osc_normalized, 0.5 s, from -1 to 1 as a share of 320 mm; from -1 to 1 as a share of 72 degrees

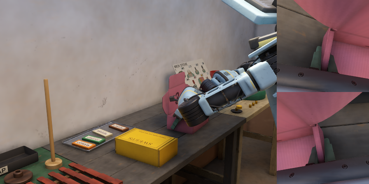R 562 -132 24, 51 3 -86, 5 -100 0, 9. L 544 88 25, 49 3 -87, 5 -100 0, 9. Base. Camera -174 1370 572, 58 -78 -24, -81 -59 -2

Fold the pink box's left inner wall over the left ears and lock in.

[0.223, 0.126, -0.001, 0.002, 0.005, -0.002, 0.53, 0.222, 0.125, -0.002, 0.000, 0.000, 0.000, 0.53, 0.000, 0.000, 0.000]
